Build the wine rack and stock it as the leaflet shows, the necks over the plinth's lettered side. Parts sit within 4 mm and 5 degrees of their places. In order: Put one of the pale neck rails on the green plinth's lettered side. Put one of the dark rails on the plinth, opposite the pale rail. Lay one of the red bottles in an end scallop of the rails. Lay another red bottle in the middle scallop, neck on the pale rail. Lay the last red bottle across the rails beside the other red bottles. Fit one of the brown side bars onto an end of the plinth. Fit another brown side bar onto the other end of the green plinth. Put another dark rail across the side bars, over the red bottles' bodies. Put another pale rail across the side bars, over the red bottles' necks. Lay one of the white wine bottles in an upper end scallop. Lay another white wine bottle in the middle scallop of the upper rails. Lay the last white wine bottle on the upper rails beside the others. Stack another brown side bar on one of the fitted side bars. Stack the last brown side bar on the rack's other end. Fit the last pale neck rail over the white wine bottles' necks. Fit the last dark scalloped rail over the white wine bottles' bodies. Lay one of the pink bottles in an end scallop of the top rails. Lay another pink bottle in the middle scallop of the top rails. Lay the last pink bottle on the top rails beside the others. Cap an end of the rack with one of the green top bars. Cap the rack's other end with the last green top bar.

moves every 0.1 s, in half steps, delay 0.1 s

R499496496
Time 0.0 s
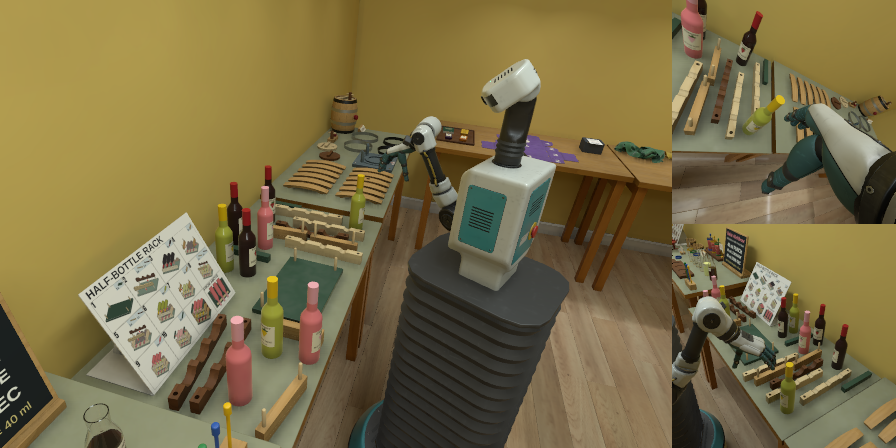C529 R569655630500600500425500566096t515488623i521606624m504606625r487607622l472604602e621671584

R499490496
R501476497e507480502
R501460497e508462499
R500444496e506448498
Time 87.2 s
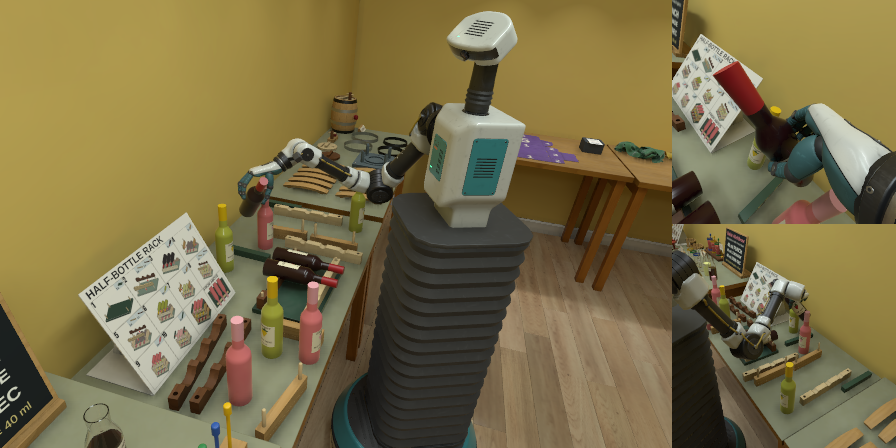C529 R447664576478590462407470481050t516514625i520579625m503580626r487578622l473588610e555658604

B477515553
B472518563
B469520570
B468520572
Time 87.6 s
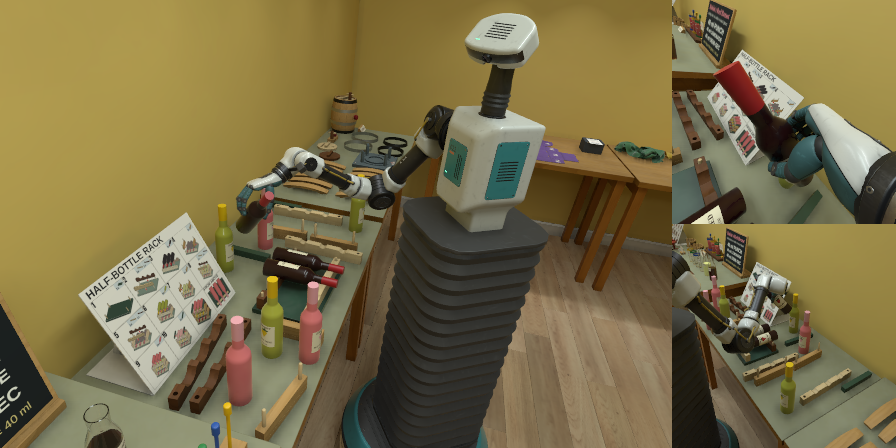C529 R453664545485590459411469466050t516514625i520579625m503580626r487578622l473588610e554658593

B471519567
Rt500535490m501489497r501495499 B474516558
B480513547
B486509533
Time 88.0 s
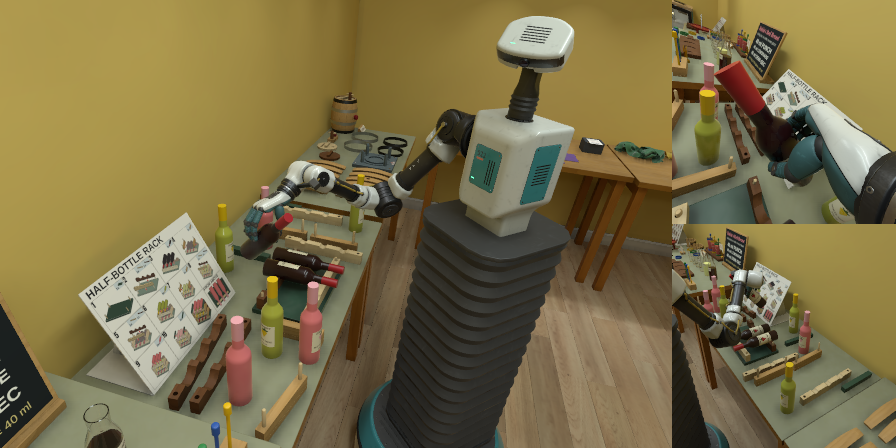C529 R466664512493590457419470450050t516514624i520579625m503580625r488578622l473588610e556658577

B493505516
hold
hold
hold
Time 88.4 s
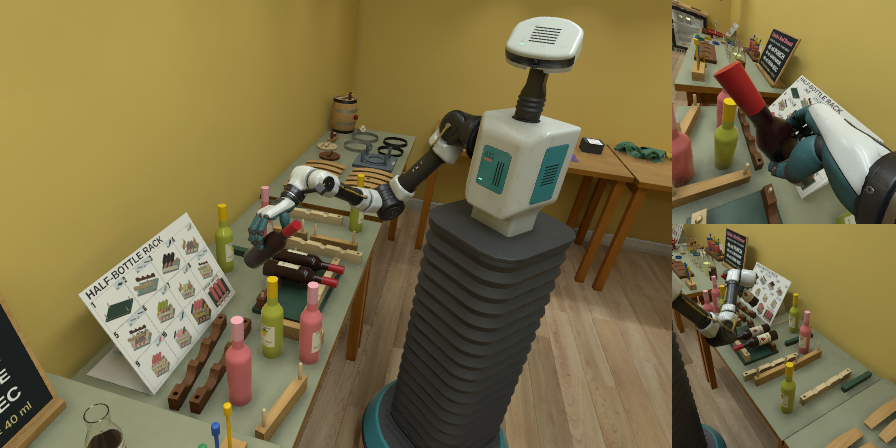C529 R469664505495590456421469447050t515514624i520579625m504580625r488578622l473588610e557658573

hold
hold
hold
hold
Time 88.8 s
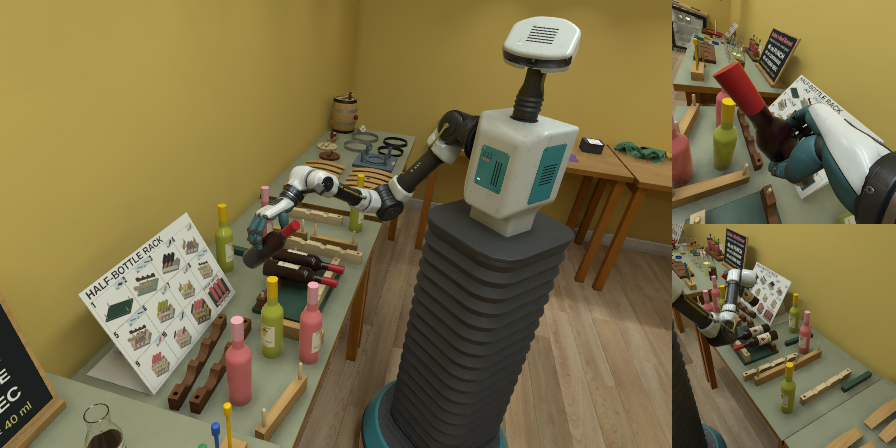C529 R469664505495590456421469447050t515514624i520579625m504580625r488578622l473588610e557658573

hold
hold
hold
R510510505512494508500
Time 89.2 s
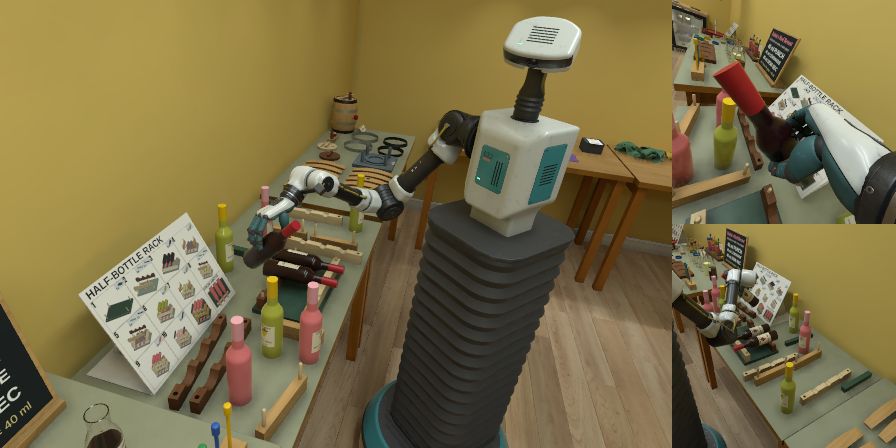C529 R469664505495590456421470447050t515514624i520579625m504580625r488578622l473588610e557658573

R519530510524486517500
R523540515531484518500
R520538514531484518500
R520536514528484517500
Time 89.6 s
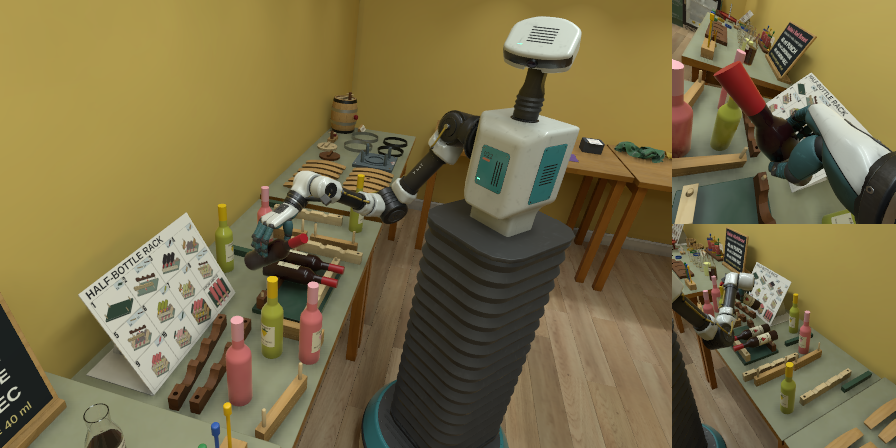C529 R472671508489595471429472435050t515514624i520579625m504580625r488578622l473588610e560660572

R520540514528482517500
R521538516529482519500
R521538516530482516500
R520536514530482516500
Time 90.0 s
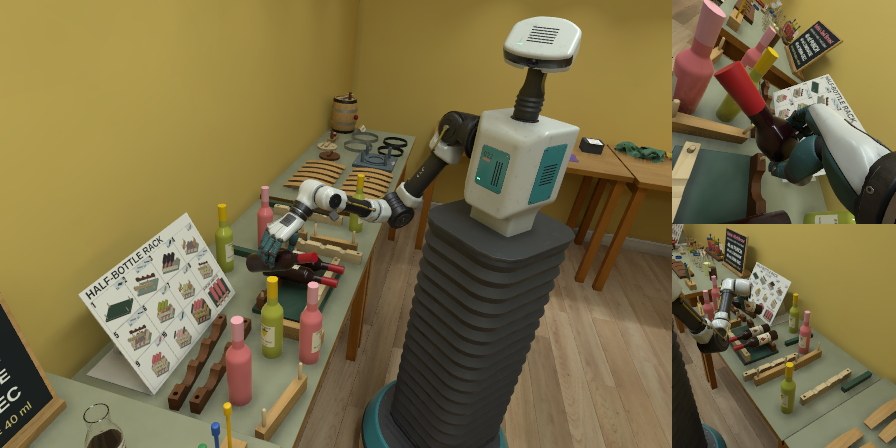C529 R475681512479597489442478421050t515514624i520579625m504580626r488578622l473588610e566663570

R520536514530482516500
R521536516528482517500
R521536516528482517500
R520536514530482516500
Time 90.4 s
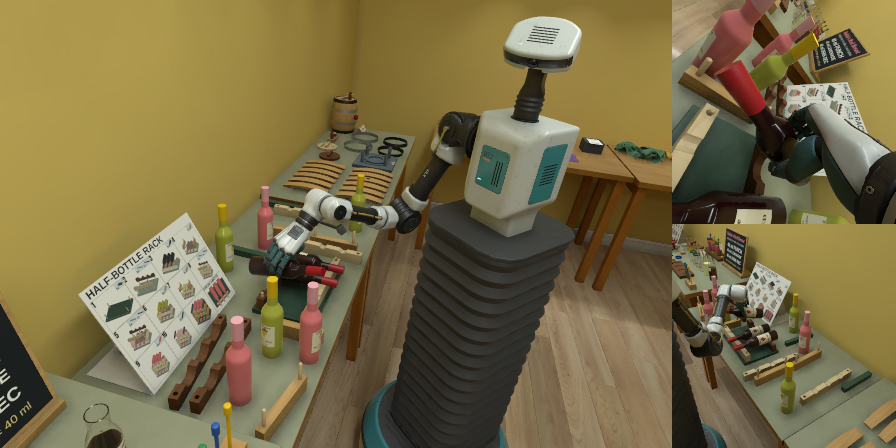C529 R478691516468595505455490411050t515514624i521579625m504580626r488578622l473588610e572666567

R519536510530480516500
R516536507529480515500
R513532506527482513500
R509516501516488509500
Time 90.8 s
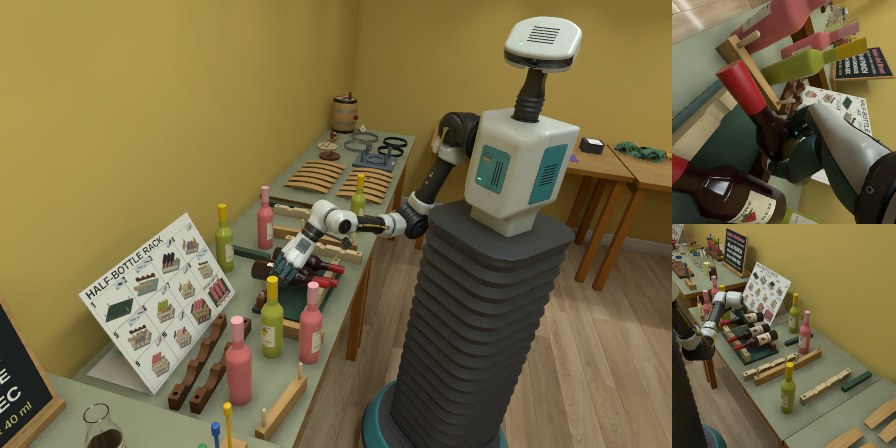C529 R481700519456588519469505405050t516514624i521579625m504580626r488578622l473588610e578668563

R506502500506496504500
hold
hold
hold
R502492499
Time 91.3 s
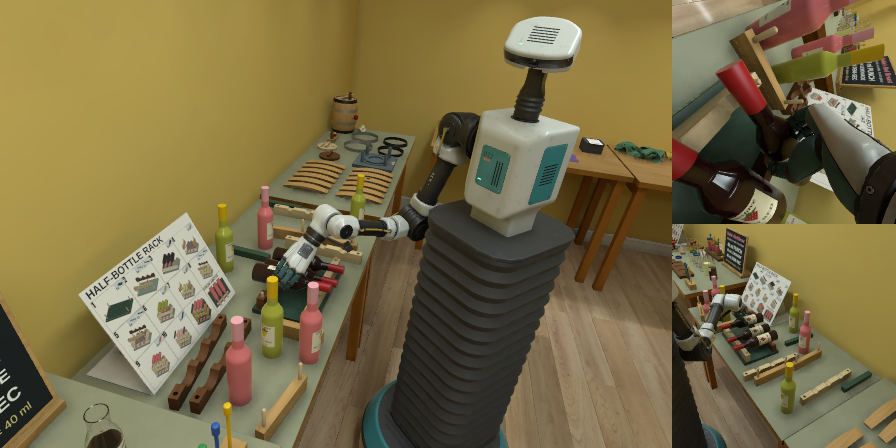C529 R481702519453586522472509405050t516514624i521579626m504580626r488578622l473588610e580669562

R499492498
hold
hold
hold
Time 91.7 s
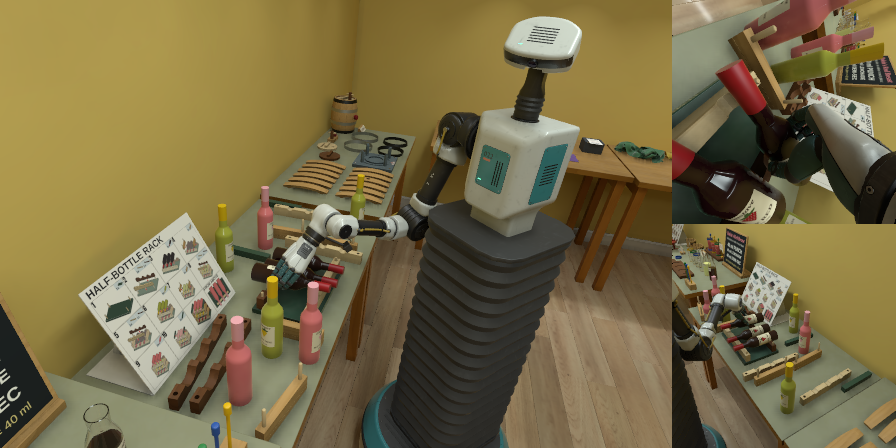C529 R480702519453586522472509405050t516514624i521579626m504580626r488578622l473588610e580669561

R506504498501500504500t499534491r499495499
R506514498501498508500
R506520498
R504518499
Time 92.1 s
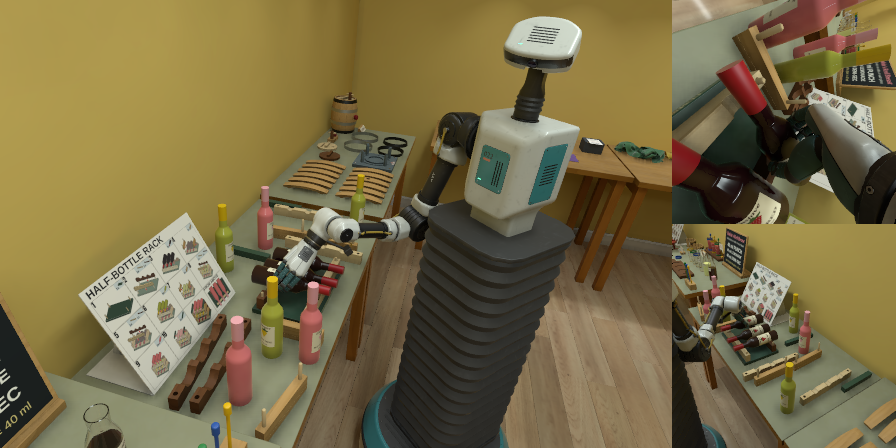C529 R481705519451584522472508404050t516514624i521579626m504580626r487577622l473588610e581669561

R504516499
R504514499
R504508499
R504504499
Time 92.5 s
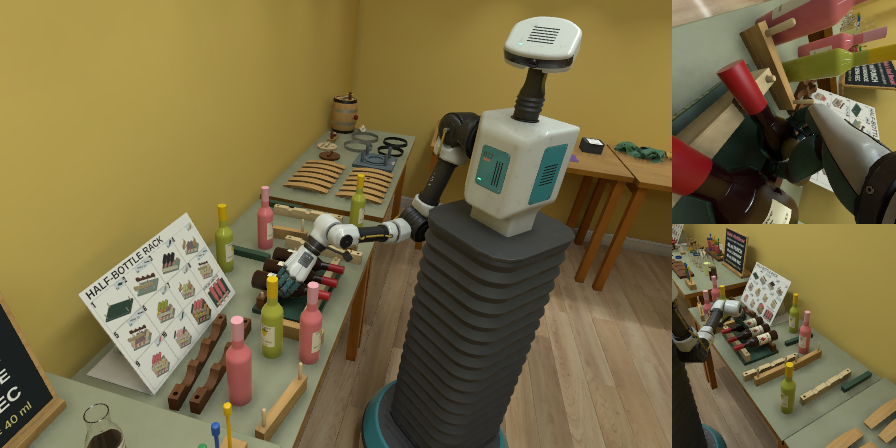C529 R481709519450584522472508404050t516514624i521579626m504580626r487577622l473588610e582670561

R504500499
hold
hold
R502498499t499518498i500490499m500494499r500498500
Rt501500500i500500501m500499500r500499500l500501500
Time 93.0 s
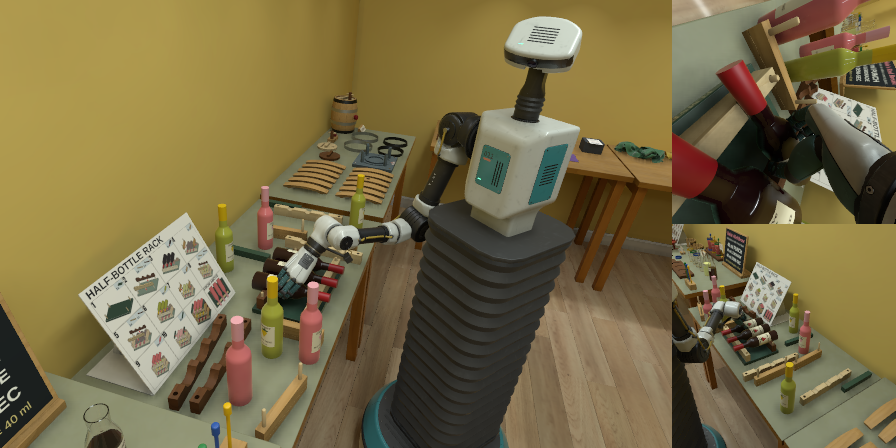C529 R481710519450584522472508404051t516514624i521579626m504580626r487577622l473588610e583670561

Rt500498500i500502500m500502500r500502500l500502499
Rt500497500i500504500m500504500r500505500l500504499
R502498499t499490499i500510499m500511499r500511500l500509497
Rm500508500l500506498
Rt499495500i500504500m500503500l500502499
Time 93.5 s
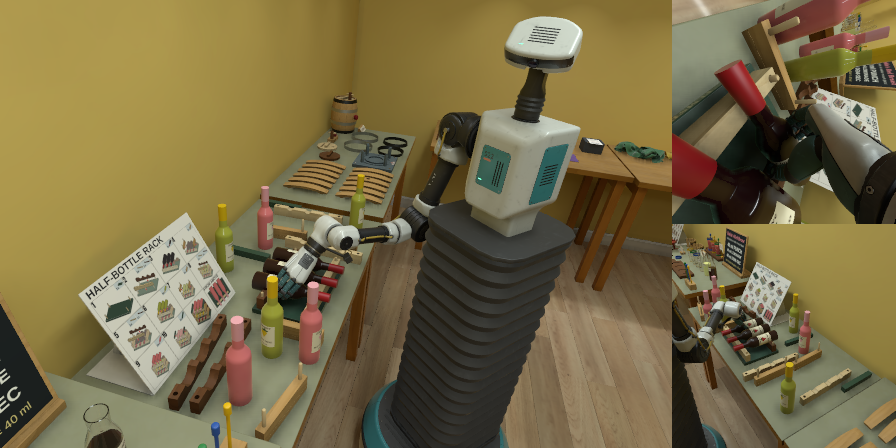C529 R481710519450584522472508404061t516509624i521584626m504585626r487583622l472592608e583670561

Rt500499500l500497501
R502482499l500495502
R501454497t500501500r501500500
R500434496498502501500l500498501
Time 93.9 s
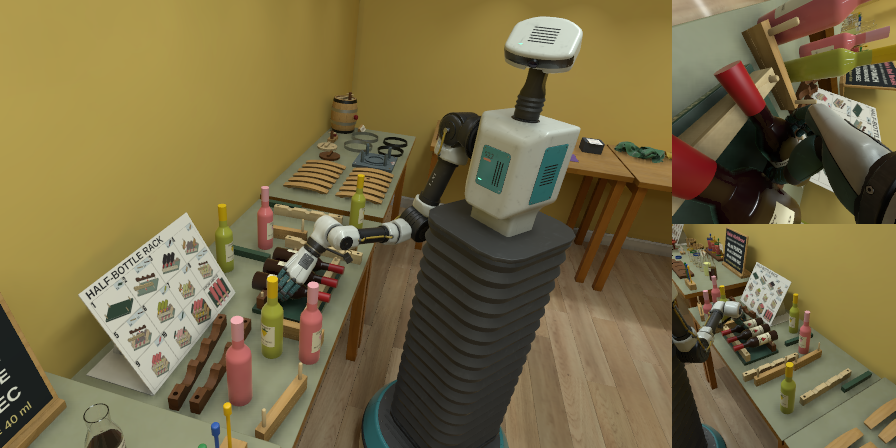C529 R481709519450584522472508404068t515505624i521588626m504588626r487589622l472592608e583670561

R500430494496508500500
R496436491492518497500t500512500i500489500m500488500r500488500l500489500
R491440488490526495500t500512500
R486442486485532495500t500512500i500490500m500488500r500488500l500490499
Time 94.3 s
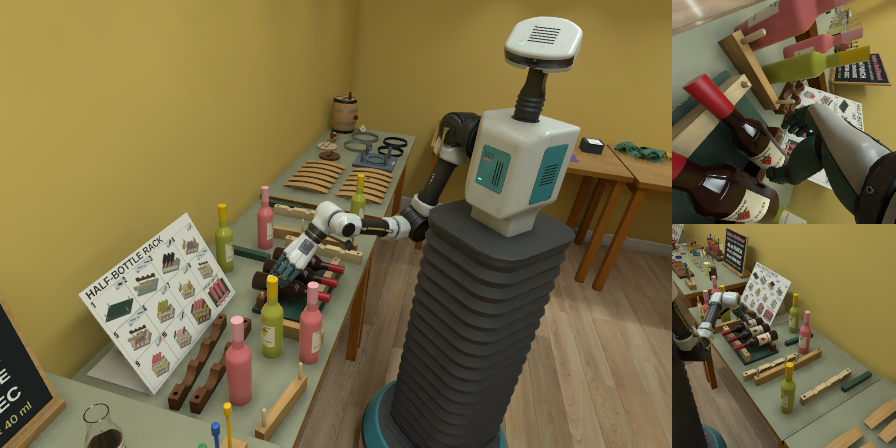C529 R480696518452585522466505406063t515508624i521586626m504586626r488586622l472587610e581669560

R483440483483534496500t500509500i500495500
R480442482483534496500t500502500i500494500m500495500r500495500l500495500
R478442481485534495500t500502500
R478442481485534495500t500501499i500497499m500498499
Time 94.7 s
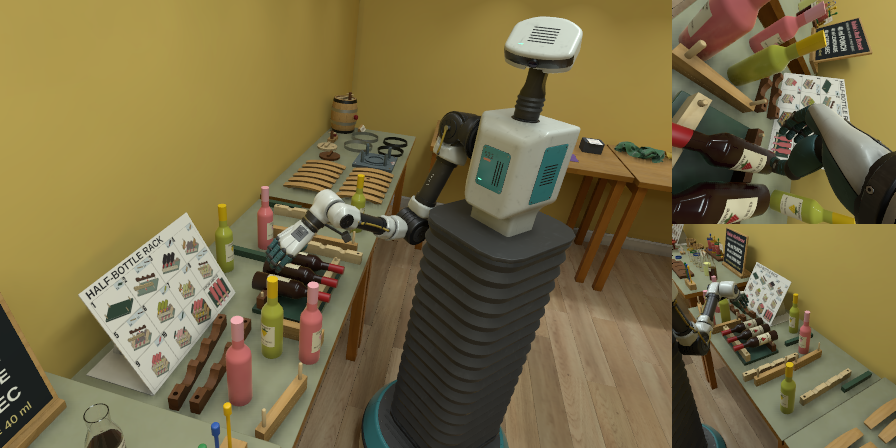C529 R477684515461589522445497417038t515521624i521574626m504574626r488574622l472576609e576668553

R478440481484534498500t500509499i500495499m500497499
R478442481484534498500t500502500i500498500m500499500
R478442481484532498500t500506500i500496500m500498500
R479442478484532498500t500497500i500502500m500501500
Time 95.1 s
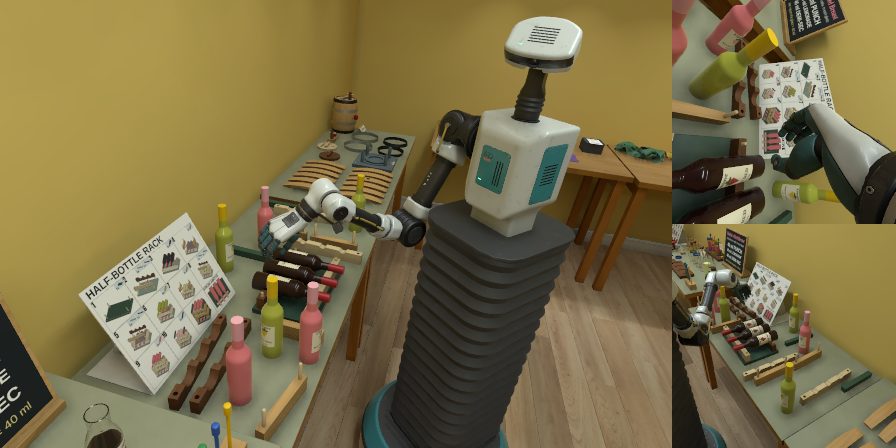C529 R472673511469593520425490434029t515525624i521569625m504570625r488572622l472574609e569665543

R479440480484534498500t500497500m500501500
R479442480484534498500
R480442482485532499500
R486454486487526501500
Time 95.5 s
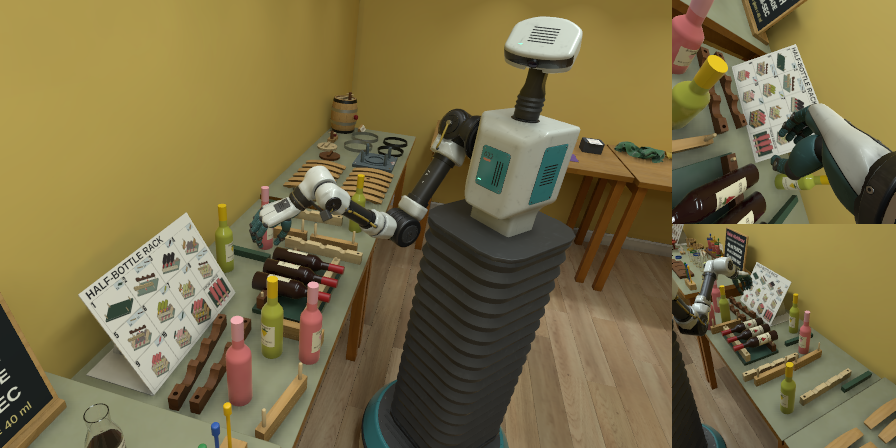C529 R467661507476596515412485456033t515523624i521571625m504571625r488572622l472574609e563659534

R495474491
hold
R504498500500500500500
hold
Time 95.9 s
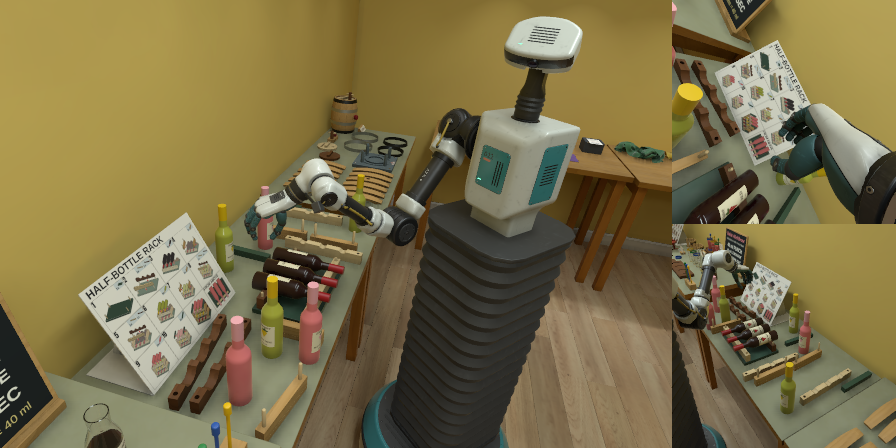C529 R465656505478597513407483467034t515522624i521571625m504571625r488572622l472574609e560656530

hold
R502496499
hold
B501508506
B503522515
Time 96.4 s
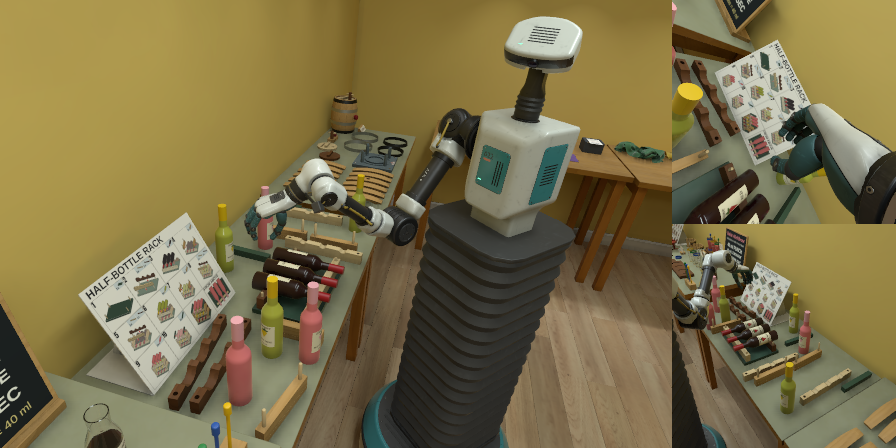C529 R465656505478597512407483467034t515522624i521571625m504571625r488572622l472574609e560656530

B504537526
B505548533
B506555539
B507558541
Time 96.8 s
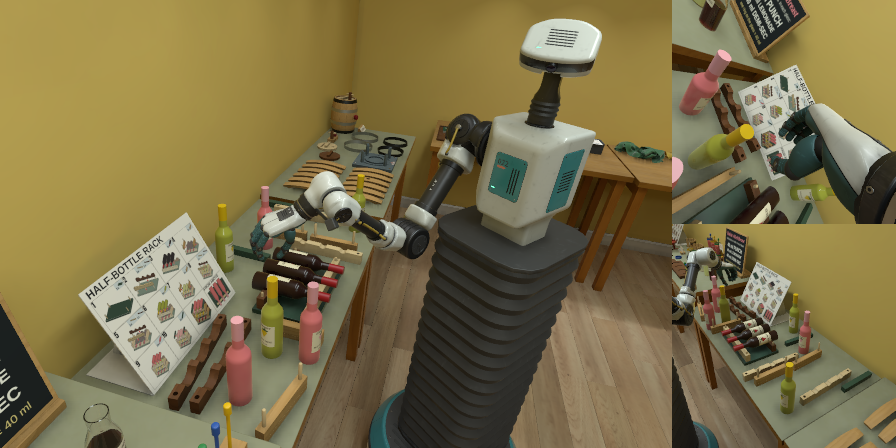C529 R472656482477597511409483461034t515522624i521571625m504571625r488572622l472574609e566656512

B507556540
B506549534
B504537526
B502522516
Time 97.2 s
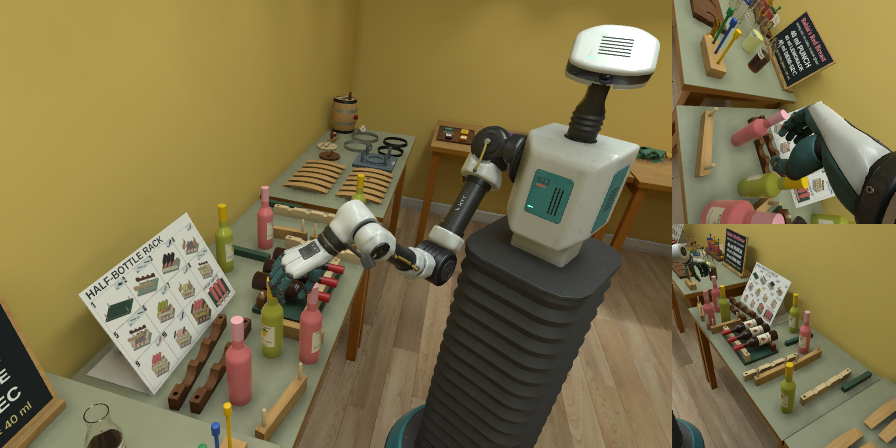C529 R490656438476597509415483450034t515522624i521571625m504571625r488572622l472574609e577656485

hold
hold
hold
hold
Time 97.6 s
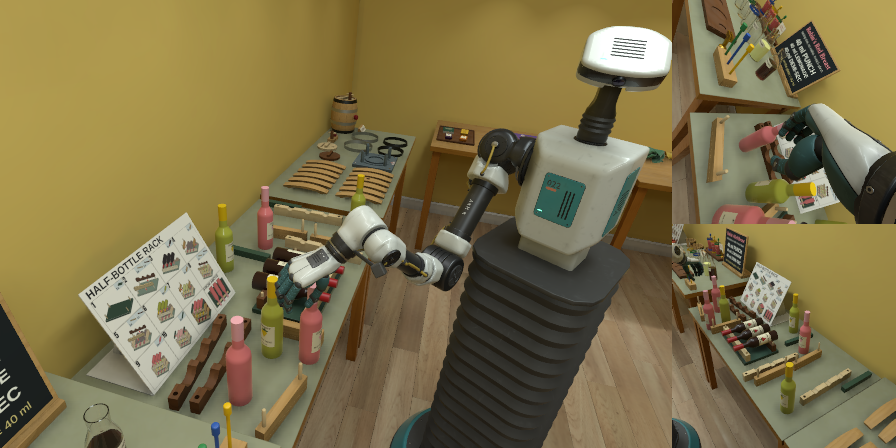C529 R493656435476597508416483449034t515522624i521571625m504571625r488572622l472574609e580656479

hold
hold
hold
hold
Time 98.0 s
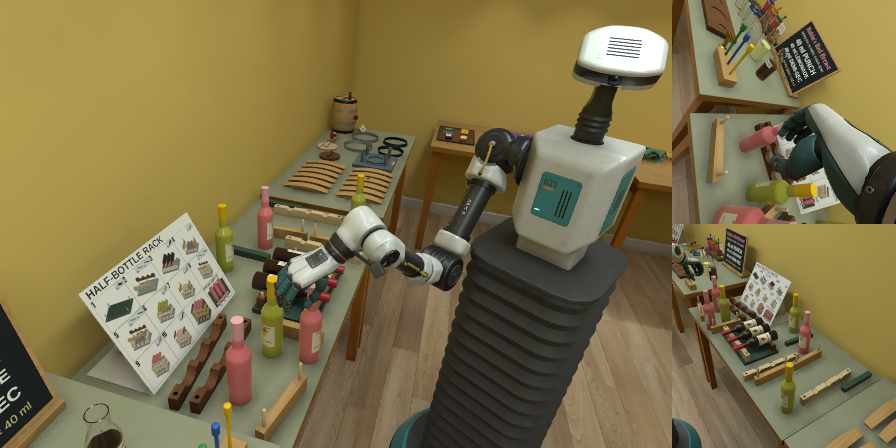C529 R493656433476597508416483449034t515522624i521571625m504571625r488572622l472574609e580656478

hold
R495524493494514496500
R490550480490528491500
R490562474488534490500
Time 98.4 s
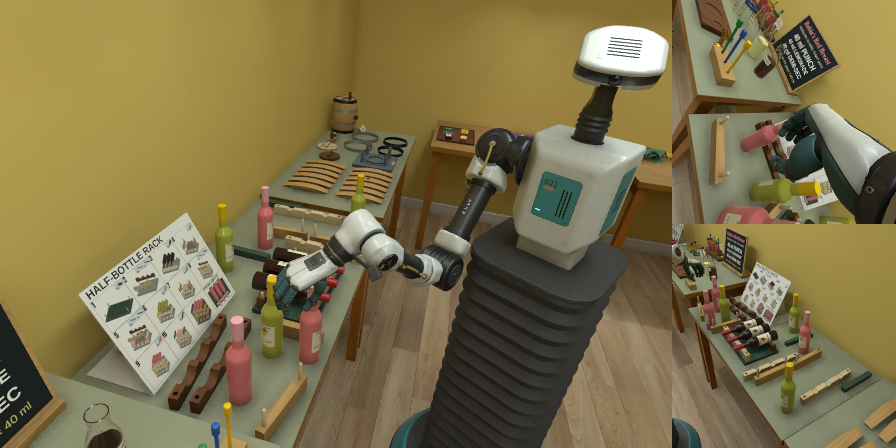C529 R492659433479597506412484455034t515522624i521571625m504571625r488572622l472574609e581656478

R491560476486534492500
R492562479486534492500
R491564482488534490500
R491562482486534492500
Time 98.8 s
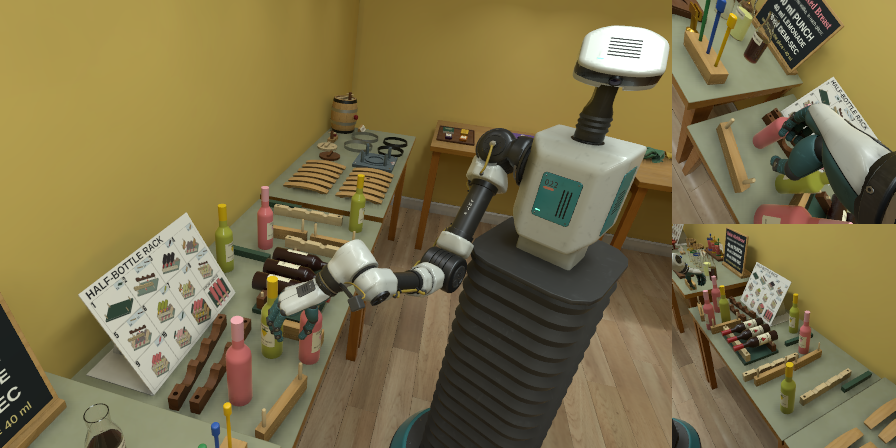C529 R490674428487599502403487480034t515522624i521571625m504571625r488572622l472574609e582655476

R493564481486534492500
R497564482487534494500
R497562482485534495500
R498562484485534495500
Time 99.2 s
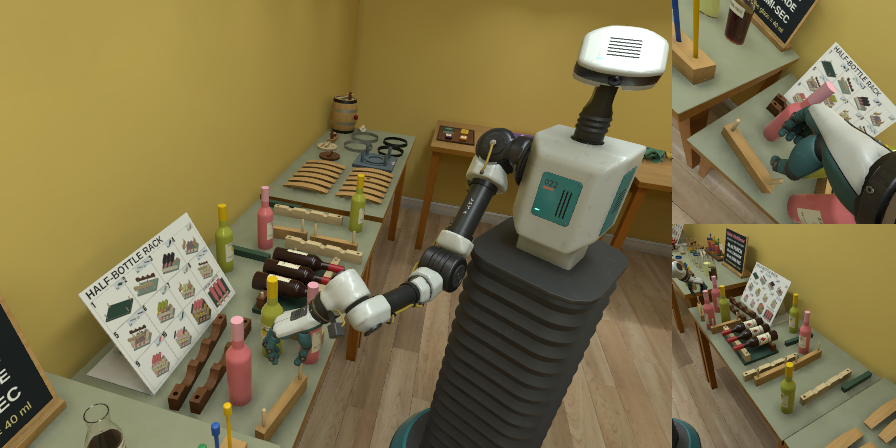C529 R488688423492600495400492506034t515522624i521571625m504571625r488572622l472574609e581653473

R499564487485534495500
R502562493485534495500
R501558497485532495500
R502530499491520499500
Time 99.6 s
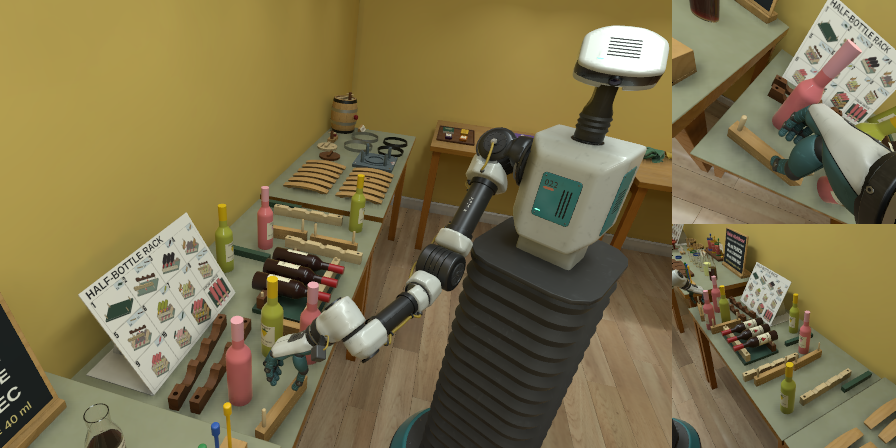C529 R488702421494599486405499531034t515522624i521571625m504571625r488572622l472574609e578650470

R502508499
hold
hold
R503518501
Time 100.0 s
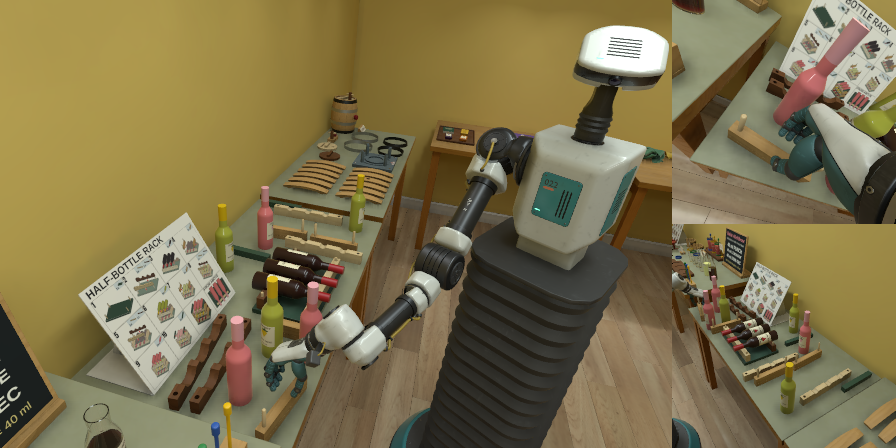C529 R487705420493598483407500536034t515522624i521571625m504571625r488572622l472574609e577649469

R502538499502498499500
R502542499
R501530497
R504524500
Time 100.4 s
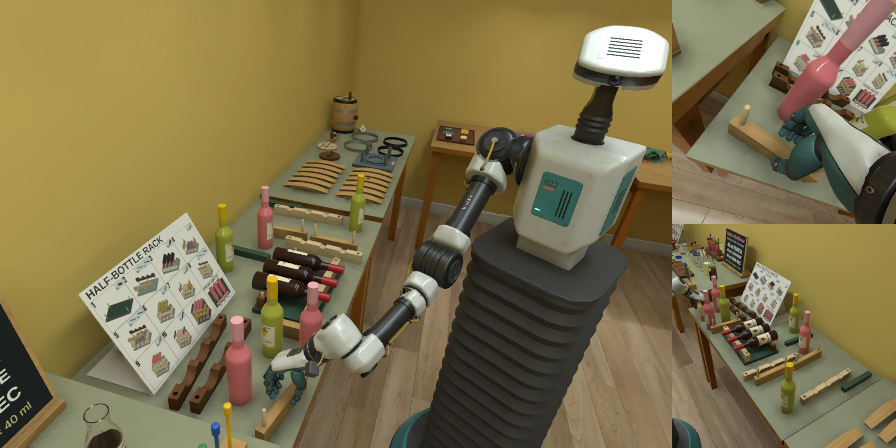C529 R487713420494599484407500536034t515522624i521571625m504571625r488572622l472574609e576647468

R504514500498500501500
R504508500
hold
hold
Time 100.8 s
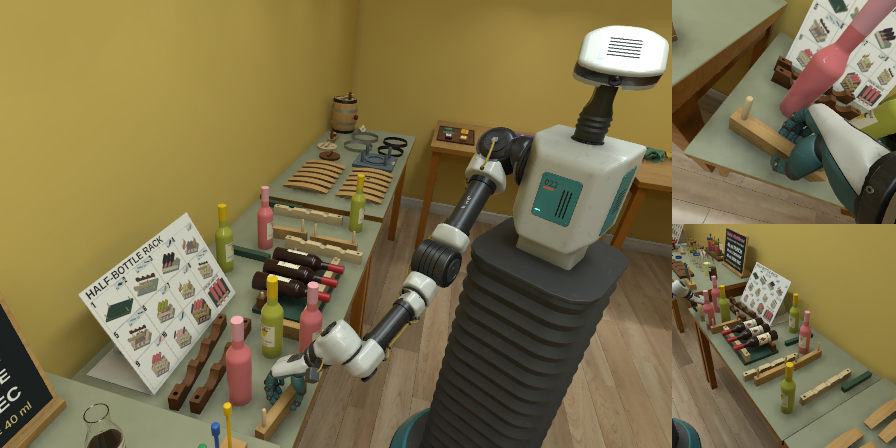C529 R488716420494598484407500536034t515522624i521571625m504571625r488572622l472574609e574645467

R503496501
Rt500504500i500496500m500495500r500495500l500495500
hold
Ri500496500m500495500r500495500l500495500
Rt500503500i500496500m500495500r500495500l500495500
Ri500499500m500495500r500495500l500495500
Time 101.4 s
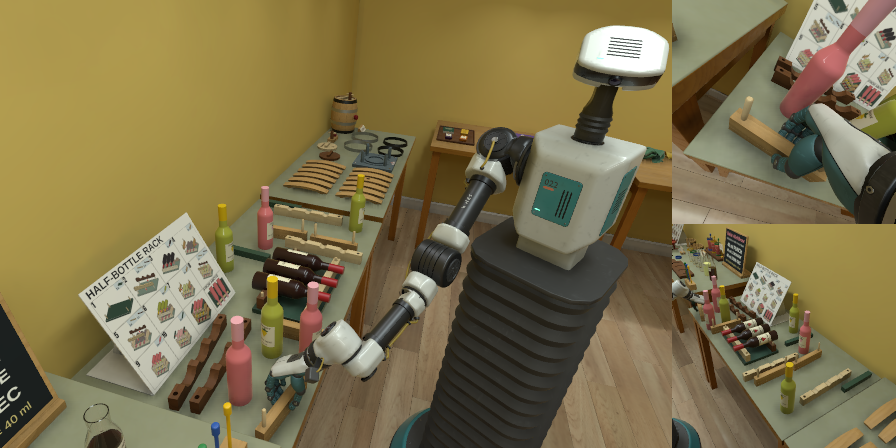C529 R487716420494598484407500536026t515526624i521568625m504566625r488567622l472569609e574645467

Rt500503500i500501500m500495500r500495500l500495500
Rt500503500m501500500r500495500l500495500
Rt500508498i500495499m500498499l500497500
Rt501517495i500489498m500495498
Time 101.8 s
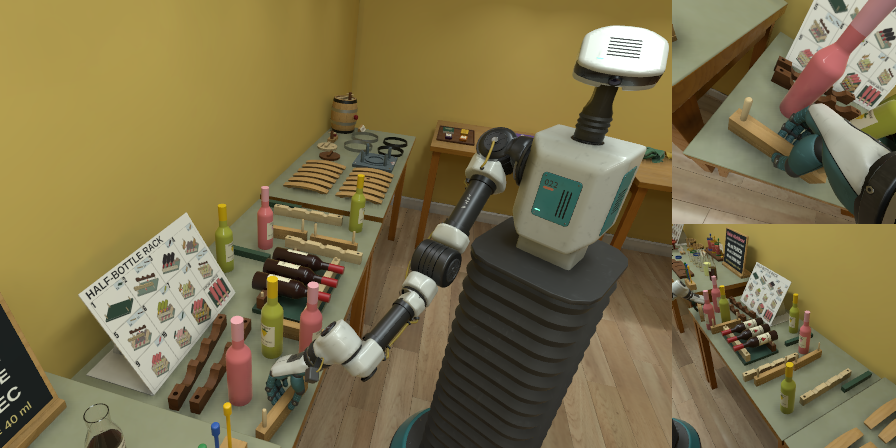C529 R487716420494598484407500536023t516527624i521567625m504563626r488561622l472563609e574645467

Rt502525491i500486496m500492497r500495498
hold
Rt502524492i499486496m501491497l500498500
hold
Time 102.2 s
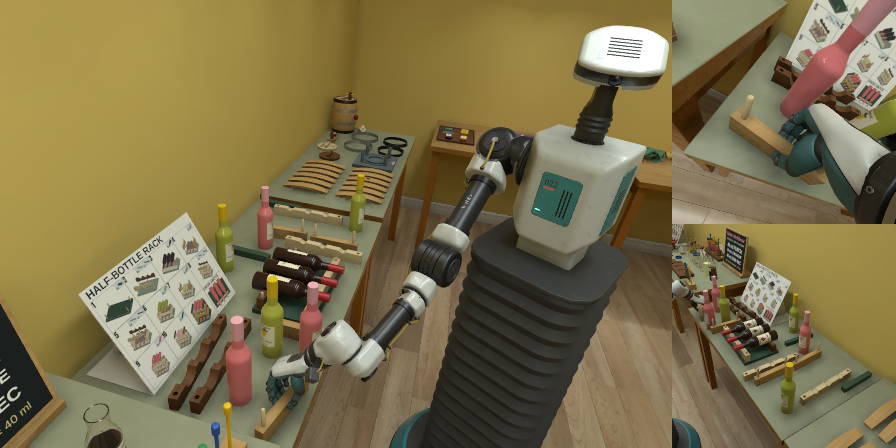C529 R488716420494598484407500536019t516530624i521564625m504562625r487560622l472561609e574645467

R502492499t501524491
R502486499t501525491
R502478499
R502470499
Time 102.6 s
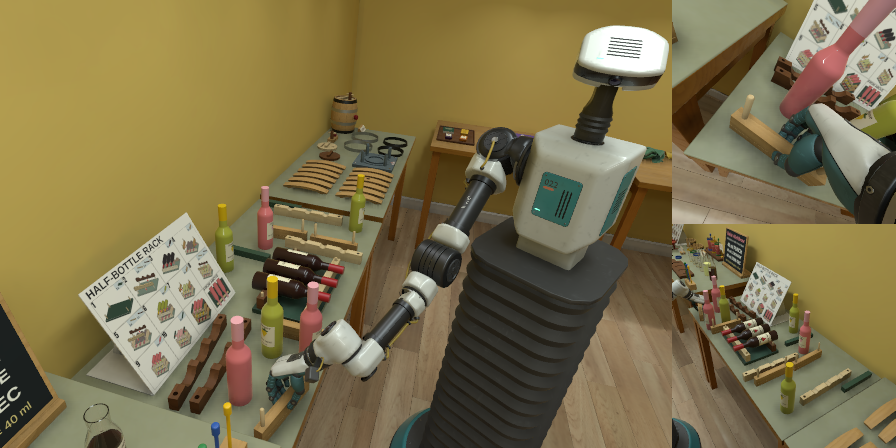C529 R487716420494598484407500536018t517530624i520564625m504562626r487559621l472559609e575646468

R503460501
R503454501
R504460500
R504468499
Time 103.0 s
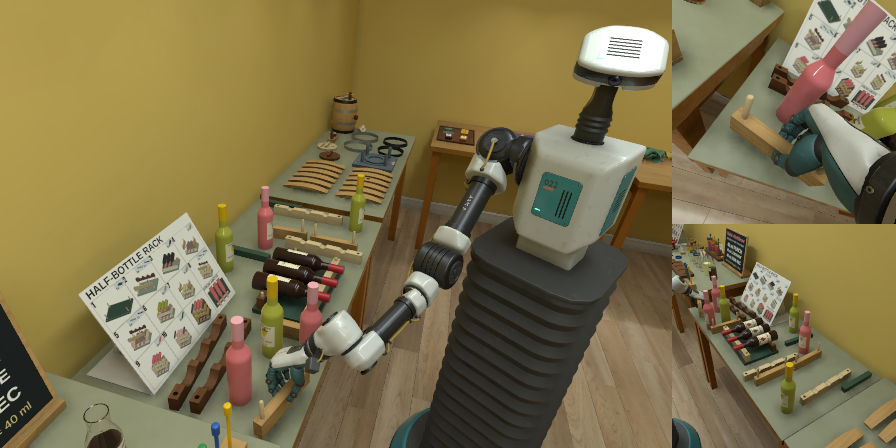C529 R487709420494598484407500536018t517530624i520564625m504562626r487559621l472559609e577648469

R502480499
Rt500524491i500486495
hold
hold
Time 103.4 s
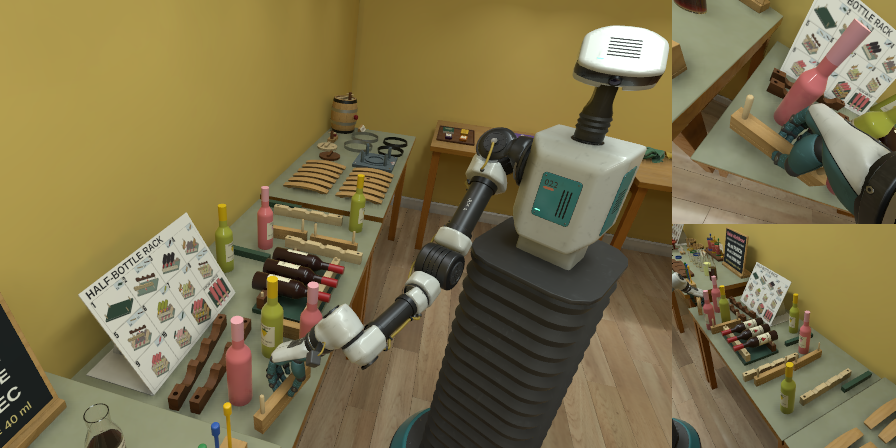C529 R488705420494598484407500535018t516530624i520564625m504562626r487559621l472559609e577648469

R495454521502488495500
R490414540505476490500
R490394551505470490500
R495400553505470490500
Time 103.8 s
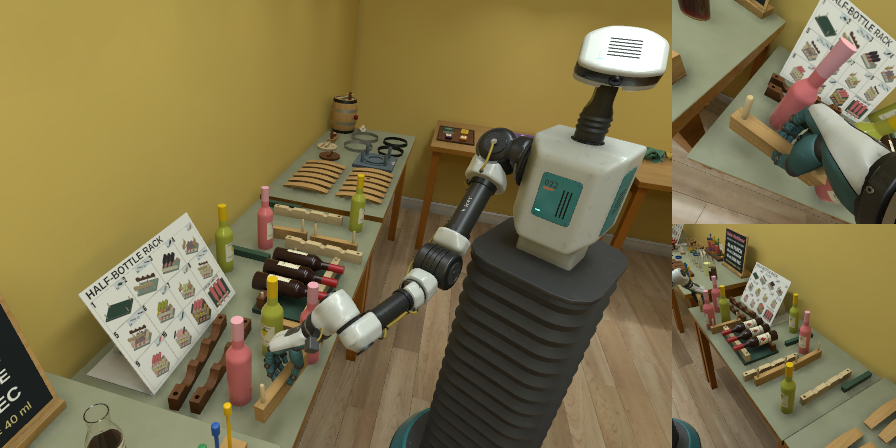C529 R486697424499599485404503528018t516530624i521564625m504562626r487559621l472559609e577650472

R496402557503468490500
R498406561503468490500
R502408568503466490500
R506412571503466490500t499525491r501497499
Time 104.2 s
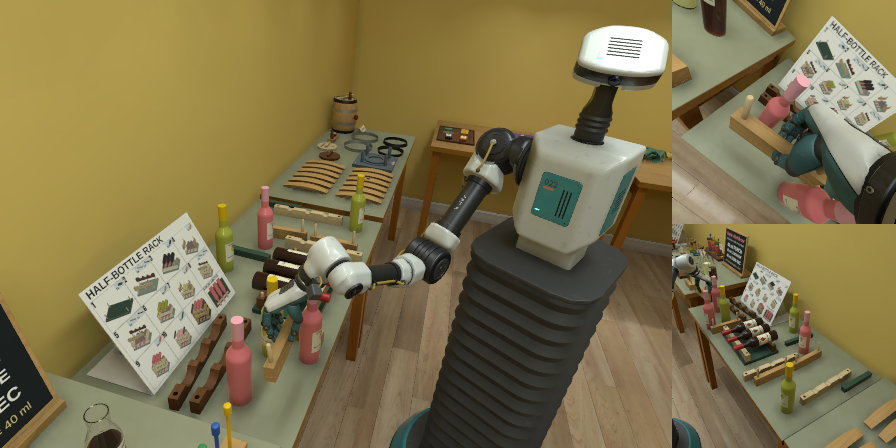C529 R485677437509599488401509506018t516530624i521564625m504562626r487559621l472559609e571652482

R506418577505466490500
R506424583505464490500
R501438587505464490500
R494456590505464490500
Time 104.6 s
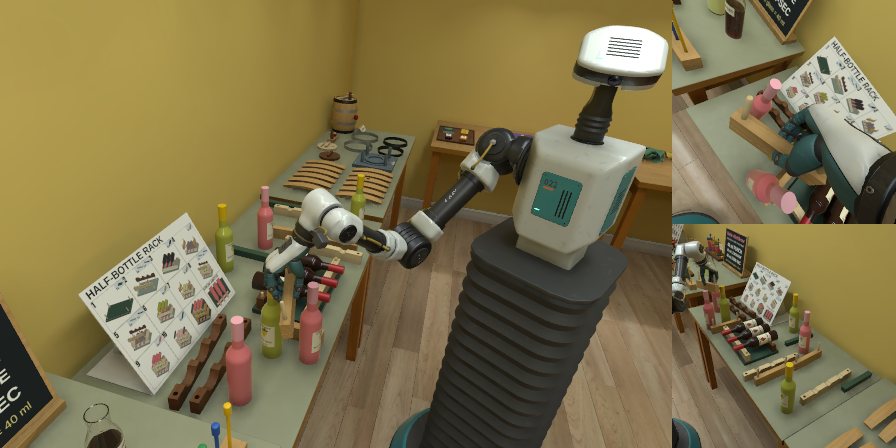C529 R486661453518598494403516481018t516530624i521564625m504562626r488559622l472559609e561650496

R485472594503462492500
R479488590502462493500
R474504587500462494500
R471518580498464494500
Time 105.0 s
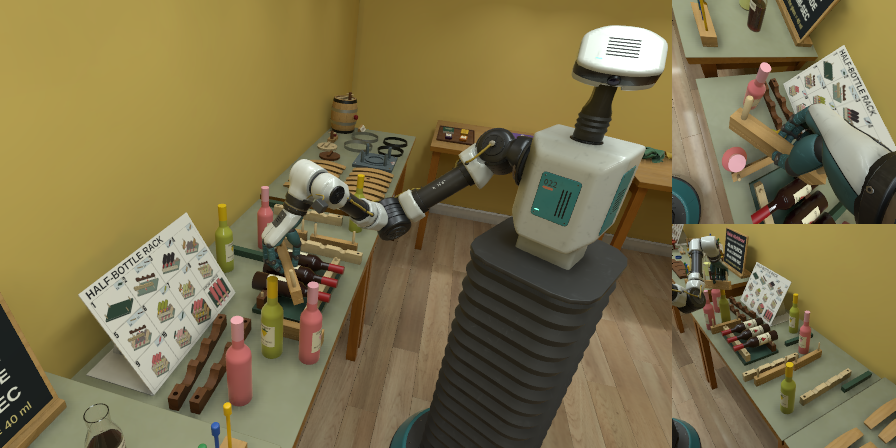C529 R483655472524597503414523455018t516530624i521564625m504562626r488560622l472559609e551642520

R475530569494464496500
R482538560492464495500
R492546552490464497500
R498550546490464497500
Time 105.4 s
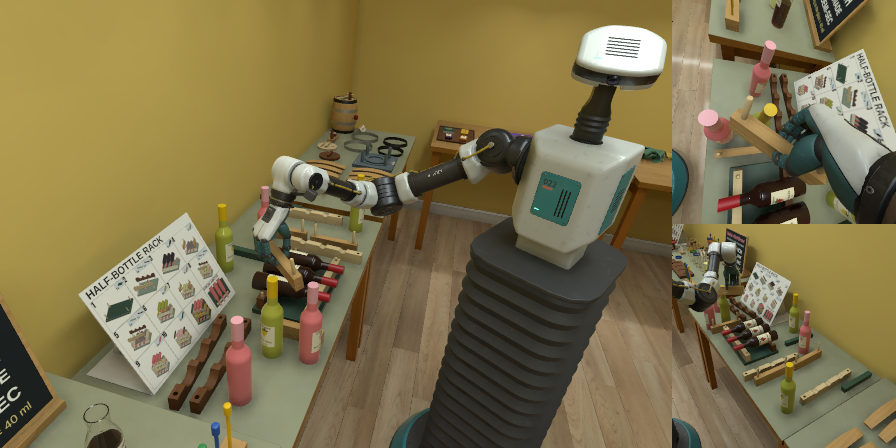C529 R477662488527596507430524433018t516530624i521564625m504562626r488560622l472559609e549634536

R503554542489464498500
R506556538487464501500
R509558535486464503500
R512560532486464503500
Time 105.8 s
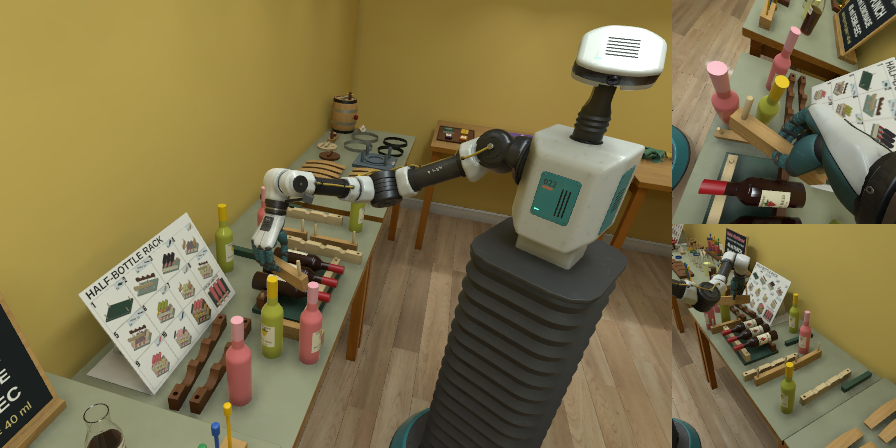C529 R477674497526596506451518415018t516530624i521564625m504562626r488560622l472559609e550632542

R515560528484466504500
R515558522482466505500
R515558516482468509500
R514552509483470511500
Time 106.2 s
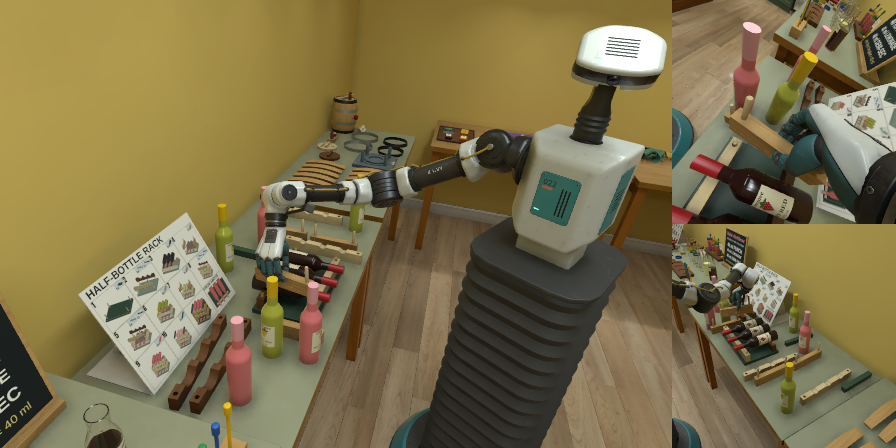C529 R479688503523597501474507404018t516530624i521564625m504562626r488560622l472559609e550633541

R511532506490480506500
hold
Rt499524491m500491496
hold
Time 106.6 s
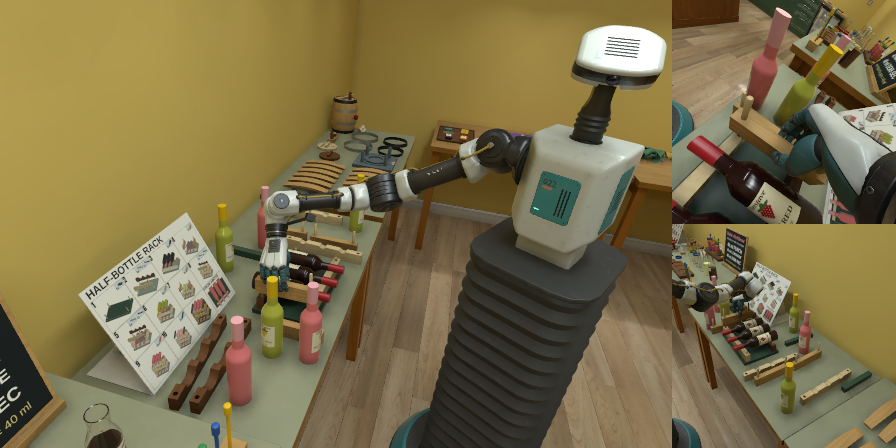C529 R480696504519598495488498401018t516530624i521564625m504562626r488560622l472559609e549634538

hold
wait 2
R504494500
hold
hold
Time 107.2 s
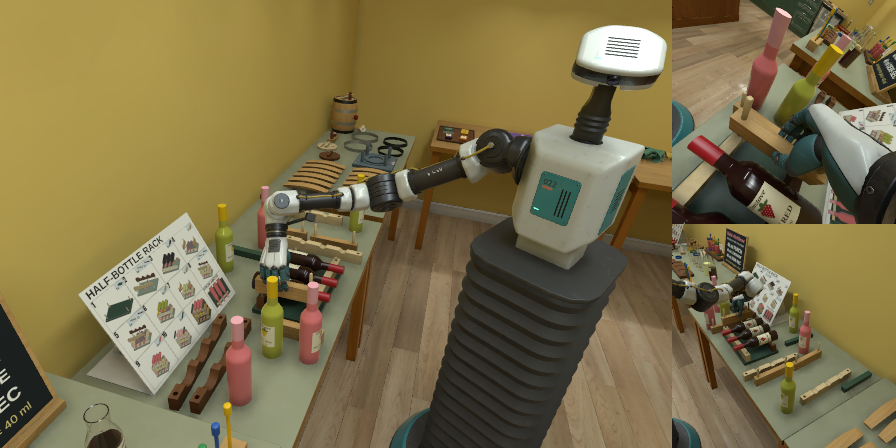C529 R480696504519598496488498401018t516530624i521564625m504562626r488560622l472559609e549633538

hold
R504502499501504502500
R506510498503506503500
R506508500
R504504499
